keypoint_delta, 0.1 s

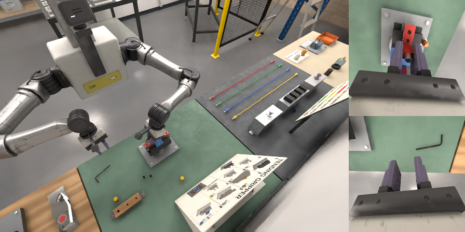R -331 688 318, 23 94 -23, -70 0 -71, 28. L -114 725 383, -27 94 -20, -59 0 81, 18. Base. Camera 868, 0 81 59, 100 0 0

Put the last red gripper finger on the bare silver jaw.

R500500500 L499500499495500509506500493 B500500500
